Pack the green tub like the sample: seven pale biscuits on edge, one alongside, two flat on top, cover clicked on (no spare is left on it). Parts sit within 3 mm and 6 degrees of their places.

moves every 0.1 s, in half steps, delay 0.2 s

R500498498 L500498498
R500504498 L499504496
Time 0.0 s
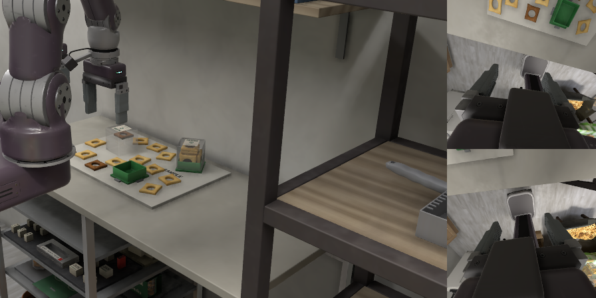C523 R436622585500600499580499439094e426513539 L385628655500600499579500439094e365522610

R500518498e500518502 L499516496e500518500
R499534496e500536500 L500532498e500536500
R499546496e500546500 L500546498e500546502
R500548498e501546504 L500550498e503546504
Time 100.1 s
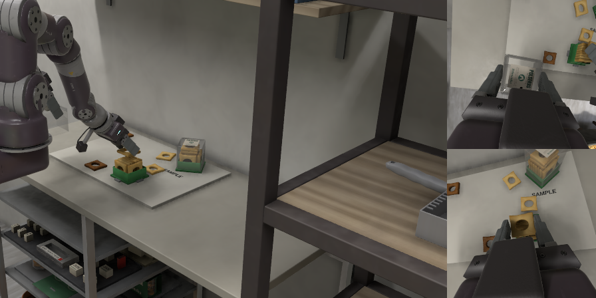C523 R437676664544574551575500434051e403576597 L374657686531590532572500431076e341541645

R500498498
hold
hold
hold
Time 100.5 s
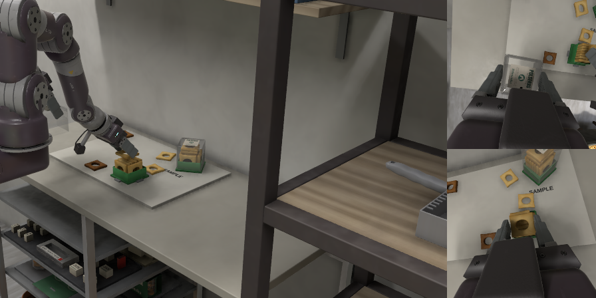C523 R436676662544574551575500434051e402574596 L374657686531590532572500431076e341541645

R502508502500498500500
R503516504
R503516504500498500500
R500510502
R500506500
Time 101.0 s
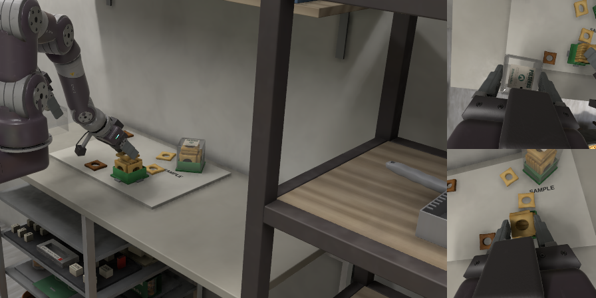C523 R437678663544574551576500434051e403576598 L374657686531590532572500431076e341541645

R500506498
hold
hold
hold
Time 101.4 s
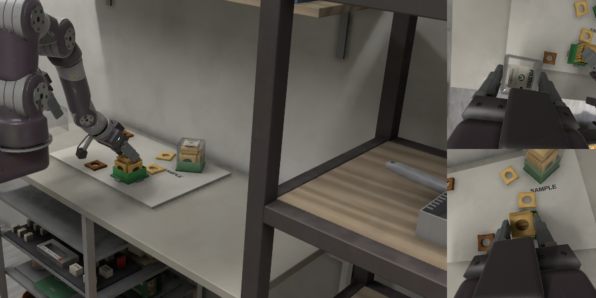C523 R437680664544574551576500435051e403578599 L374657686531590532572500431076e341541645

R500498498500500500512
hold
hold
hold
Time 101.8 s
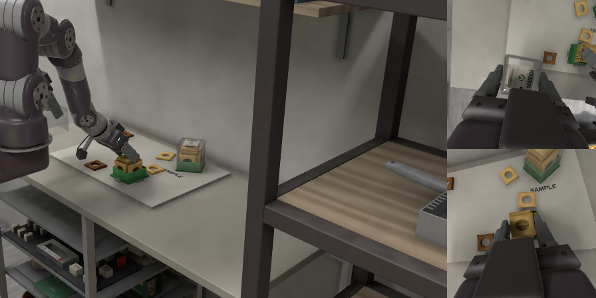C523 R437680664544574551576500435063e403578599 L374657686531590532572500431076e341541645

R495490495500498500500
R490476488
R489462486497488496500
R494450491490474492500
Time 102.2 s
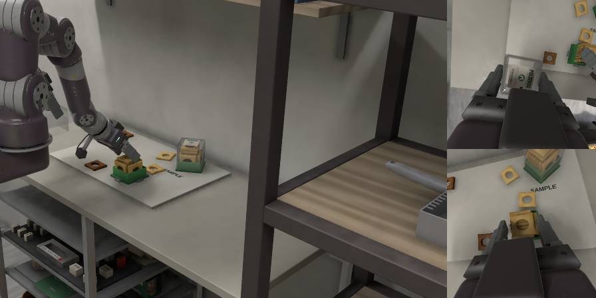C523 R436679663543574551576500436063e403577598 L374657686531590532572500431076e341541645

R504446501479456485500
R512448510470442479500
R517458515465432476500
R519470517465426476500
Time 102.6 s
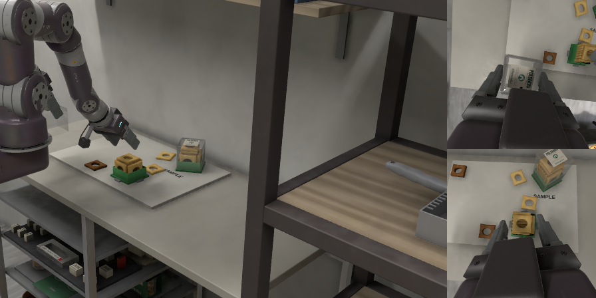C523 R436669662536577553589488457063e404568594 L374657686531590532572500431076e341541645

R519482515467426475500
R519488515471426475500
R517496515475424474500e515520495 Le500500502
R519500513475422472500
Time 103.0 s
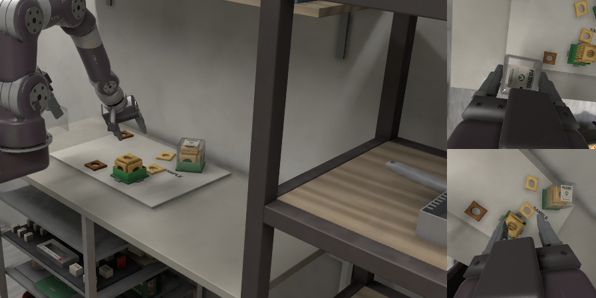C523 R440663666522584549593467515063e410559598 L374657686531590532572500431076e341541645

R518504509475424472500
R518506511477424472500
R519512513477424472500
R517516513475424474500
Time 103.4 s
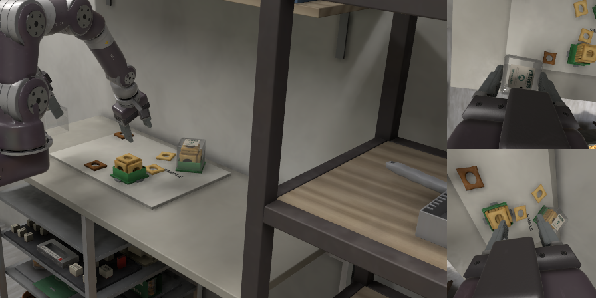C523 R444664669513590542560459569063e413564598 L374657686531590532572500431076e341541645

R516522511475424476500
R518528509476422478500
R518536509476422480500
R518546509474424480500
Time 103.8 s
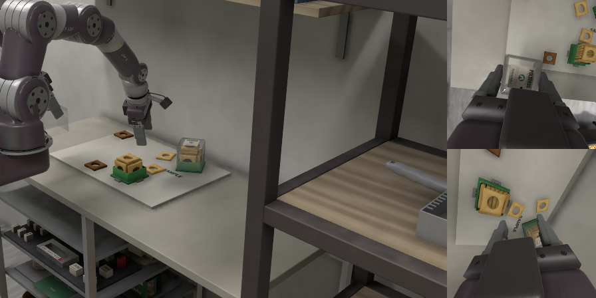C523 R448669672508595531504469595063e418570604 L374657686531590532572500431076e341541645

R517550507475430482500
R515548505477440484500
R511544504481454487500
R506538501488472492500
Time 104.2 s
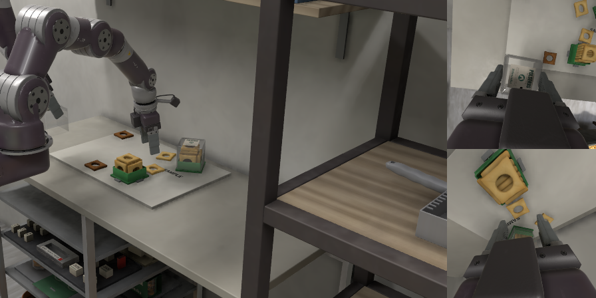C523 R452679674508598516450490586063e422580613 L374657686531590532572500431076e341541645

R502526500495486497500
R500512498
R500502498500500500500
hold
